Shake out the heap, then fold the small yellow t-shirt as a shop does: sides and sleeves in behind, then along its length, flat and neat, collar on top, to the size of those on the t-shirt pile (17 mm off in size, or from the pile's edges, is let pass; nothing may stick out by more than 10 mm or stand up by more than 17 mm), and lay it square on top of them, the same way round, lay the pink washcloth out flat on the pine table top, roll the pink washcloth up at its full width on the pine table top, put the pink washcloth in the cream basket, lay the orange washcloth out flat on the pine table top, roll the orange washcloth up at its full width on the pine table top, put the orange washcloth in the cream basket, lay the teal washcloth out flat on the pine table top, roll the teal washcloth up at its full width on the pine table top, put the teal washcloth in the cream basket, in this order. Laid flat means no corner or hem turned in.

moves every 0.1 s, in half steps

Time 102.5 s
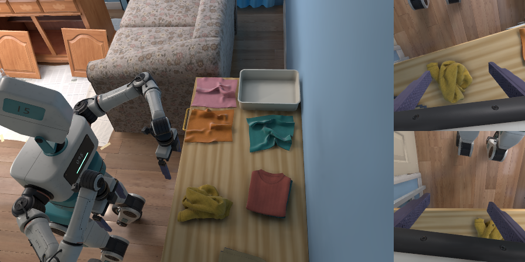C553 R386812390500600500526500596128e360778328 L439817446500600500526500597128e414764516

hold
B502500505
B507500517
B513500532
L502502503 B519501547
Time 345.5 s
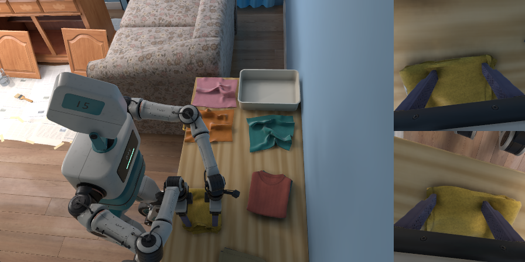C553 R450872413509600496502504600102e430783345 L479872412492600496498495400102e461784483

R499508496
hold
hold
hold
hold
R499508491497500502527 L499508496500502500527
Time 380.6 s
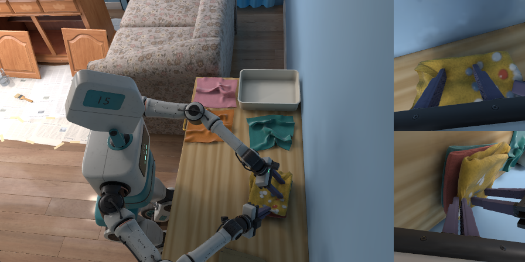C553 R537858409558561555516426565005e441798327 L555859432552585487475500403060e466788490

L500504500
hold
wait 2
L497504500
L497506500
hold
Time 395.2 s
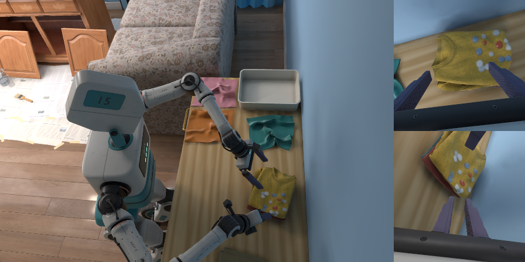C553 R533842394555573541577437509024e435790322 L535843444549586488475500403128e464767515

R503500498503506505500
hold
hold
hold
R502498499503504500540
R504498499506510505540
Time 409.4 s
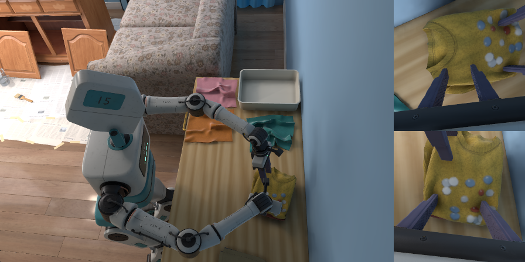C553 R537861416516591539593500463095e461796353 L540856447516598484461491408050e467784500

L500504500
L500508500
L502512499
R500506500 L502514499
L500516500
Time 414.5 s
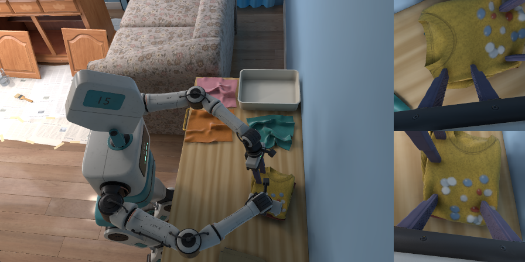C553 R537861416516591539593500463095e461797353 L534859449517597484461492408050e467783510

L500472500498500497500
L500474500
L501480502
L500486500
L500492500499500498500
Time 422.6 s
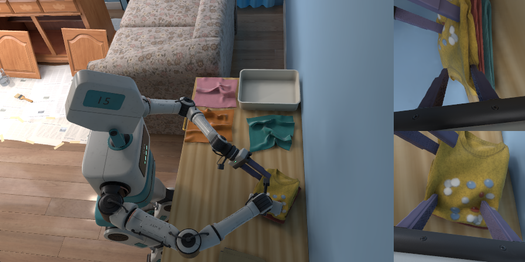C553 R538861416516590539593500462095e461797353 L539856445576548456458588523050e447830537

hold
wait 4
L504504499
L509506499
L510506497
L509506499503500500500
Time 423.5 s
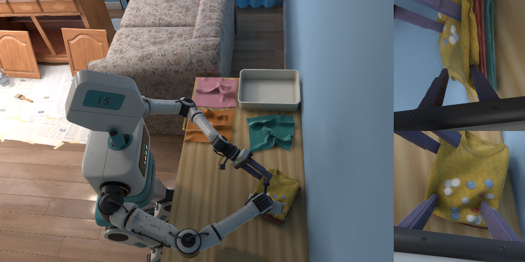C553 R538861416516590539593500462095e461797353 L541856444576548456458588523050e448830536

L509506499
L509506499
L507506500
hold
hold
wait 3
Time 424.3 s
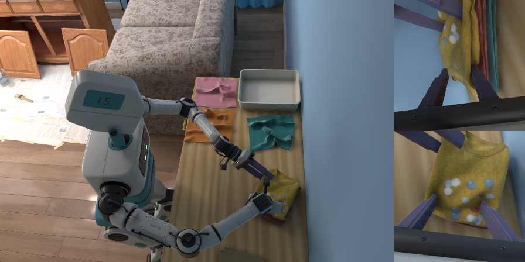C553 R538861416516590539593500462095e461797353 L542856444576548456458588524049e449829535

L503510500500498500500
L504512502
L500512503501496502500
L497512502502496503500
L494512502501496504500
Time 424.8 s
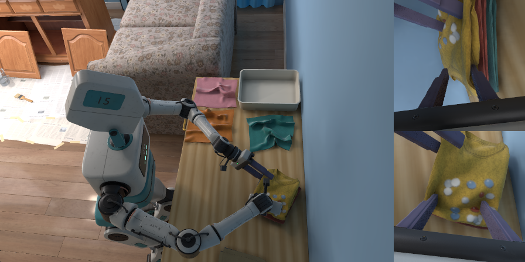C553 R538861416516590539593500462095e461797353 L542856444577549458458587523049e449830535

R498504501 L490512503501496504500
L488512501502496503500
L487512499502496503500
L487512499502494506500
L487510499
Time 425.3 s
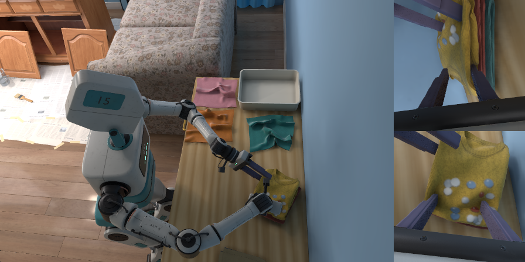C553 R537861416516590539593500462095e461797353 L540856444578550462455587522049e448831534

L486510498502496506500e511480505
R498504501500496500500 L486512498502496506500e523460511
R498506501500492500500 L487512499502496506500e523456511
R498504501500492503500 L487512499501496504500e520462508
R500504503500492503500 L487512499501496504500e515472504
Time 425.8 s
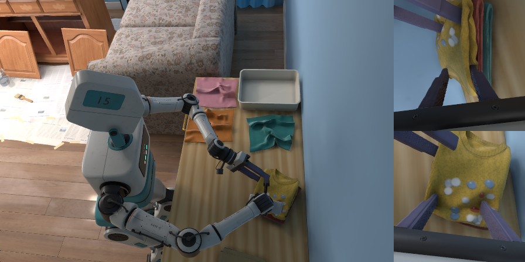C553 R537861416514591540594500466095e461797354 L537856444579551465454586521049e453823535

R500504503500492500500 L488512501502496506500e510482500
R501504502500494500500 L490512500e506488498
R500504500501496502500 L492512499e505492497
R500504503501496502500 L492510499501500504500
hold
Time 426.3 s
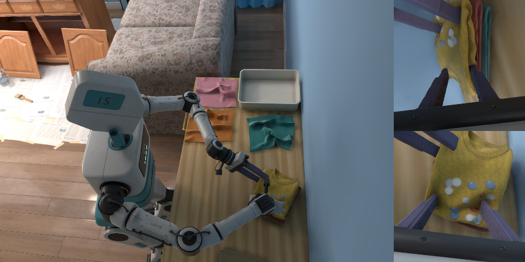C553 R537861416513591540595500470095e462797355 L536856444579552467452585521049e454819535

hold
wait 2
R501504502500500500500 L494514499499500506500
R501504502500502500500 L494514499499502506500
R501504502501506502500 L498514501500504503500
R501504502501508502500 L503514500500506503500
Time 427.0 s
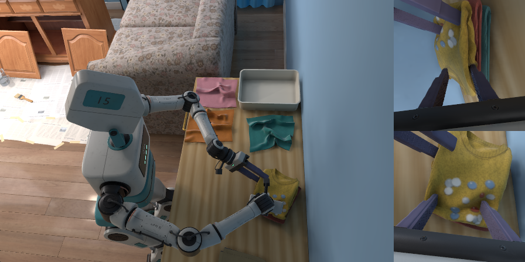C553 R537861416514591540594500467095e462797355 L536856444578552465452585521049e454819536

R501504502500508500500 L507514503500506503500
R500504500500508500500 L512514503498506501500
L515512504499504498500
L515512504499504498500
L517512503500506500500
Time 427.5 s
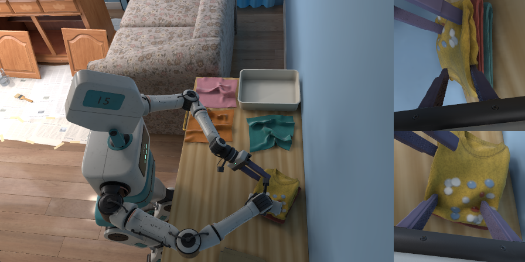C553 R537861416516590539593499463095e461797353 L539856444576551460455586522049e454818538

L518512504500506500500
L516512506499504498500
L513512505499504498500
L512512503
L511514505502502499500
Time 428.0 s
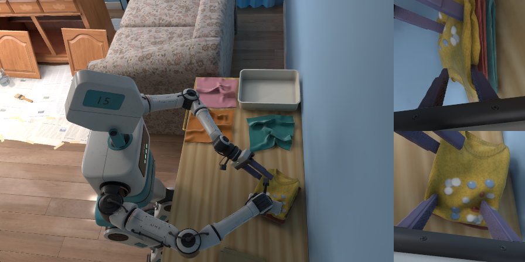C553 R537861416516590539593499463095e461797353 L542856444575549456457587523049e454817538

L508514504
hold
hold
L506510505501498502500
L509506509
L509504509503496500500
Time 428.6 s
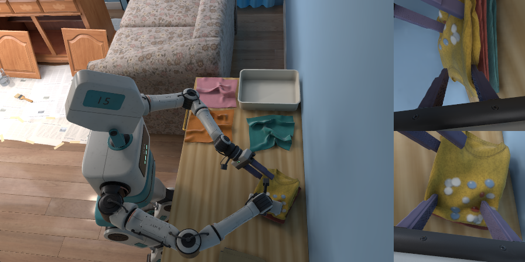C553 R537861416516590539593499463095e461797353 L542856444575549456457587524049e454817539

L504502509
L496500508
L488498511
R500504500 L481498508
L479496505
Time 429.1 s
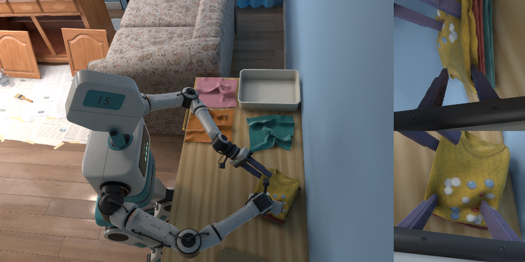C553 R537861416516590539593499463095e461797353 L540856446576550457457587524050e453817541

L479498505
L482500506
L482500506
L482500506
L482502506
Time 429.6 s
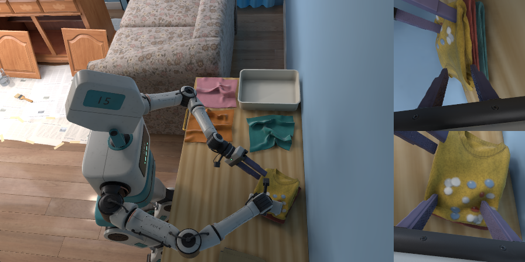C553 R537861416516590539593499463095e461797353 L535855448576549458457587524050e451818544

L482502506
L483500507
L485500506
L485498506
L483496504
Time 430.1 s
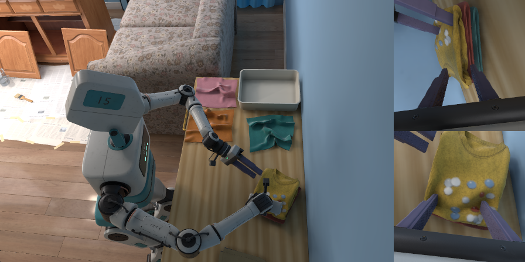C553 R537861416516590539593499463095e461797353 L530855450576549457457587524050e448818547

L483496504e487512509
L485494506
L485492506
L488492504
L491494501
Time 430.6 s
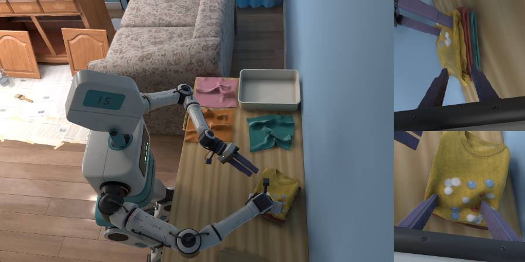C553 R537861416516590539593499463095e461797353 L526853451576549457457587524050e446820549

L494496502
L497498502
hold
hold
hold
R500500500501502502515 L498496504497496502540
